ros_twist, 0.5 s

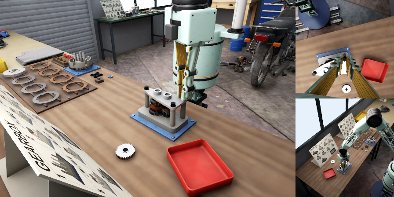R 614 330 947, -1 0 -100, 37 93 0, 12. Base. Camera 1080 636 1245, -61 -61 -50, -69 72 -3

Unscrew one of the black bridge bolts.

twist: {linear: {x: -0.001, y: -0.001, z: 0.000}, angular: {x: 0.00, y: -0.01, z: 1.19}}
gripper: {position: 0.027}
cmd_vel: {linear: {x: 0.000, y: 0.000}, angular: {z: 0.000}}
